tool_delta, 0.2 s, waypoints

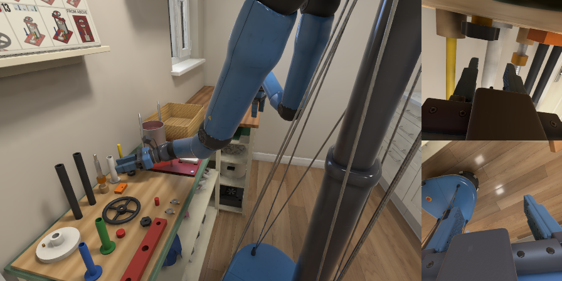R 261 415 1128, 0 100 0, 53 0 85, 94. L -349 478 695, -94 17 -29, 29 0 -96, 41. Base. Camera 557, 0 47 88, 100 -1 0

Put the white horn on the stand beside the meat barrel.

R500500500 L500500519500500500500 B500500500
